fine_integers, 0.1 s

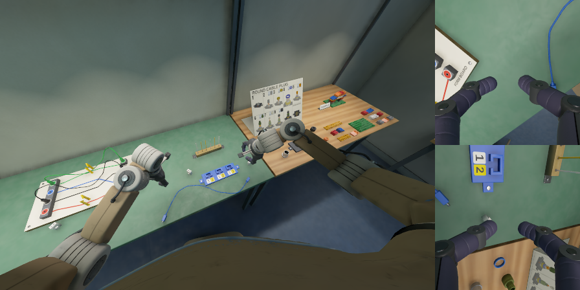R 470 -222 948, 42 9 -90, 87 22 43, 23, tips 0 -20 146, 0 20 146. L 402 199 948, 17 22 -96, -58 -76 -28, 23, tips 0 20 146, 0 -19 146. Base. Camera 90 -14 1533, 61 -11 -78, -17 -99 0
47009,-22174,94842,17321,22189,4899,2272,0,-1978,14564,0,1954,14637,40168,19942,94833,-27158,9181,-1355,2307,0,2023,14559,0,-1945,14621,0,0,0

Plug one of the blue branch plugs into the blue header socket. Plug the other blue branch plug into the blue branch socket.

44300,-22630,91890,15886,23390,3548,2275,0,-2048,14546,0,1957,14596,36163,19830,91977,-27414,8221,589,2283,0,2030,14557,0,-1923,14640,-3,-30,-4
